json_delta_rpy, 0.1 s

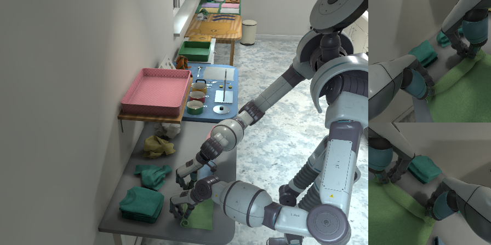R 621 204 781, 0 0 -100, 98 18 0, 0, tips 21 46 154, 30 65 156, 6 64 154. L 616 366 777, 0 1 -100, -99 16 0, 1, tips 21 -43 154, 30 -65 155, 5 -64 155. Base. Camera 456 1285 1892, 13 -82 -56, -99 -15 -1

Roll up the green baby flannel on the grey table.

{"right": {"position": {"x": -4.4, "y": 0.0, "z": 2.6}, "rotation": {"roll": -0.1, "pitch": -3.6, "yaw": 0.0}}, "left": {"position": {"x": -3.8, "y": 0.0, "z": 2.5}, "rotation": {"roll": 0.1, "pitch": -3.6, "yaw": 0.0}, "grip": 0.00}}
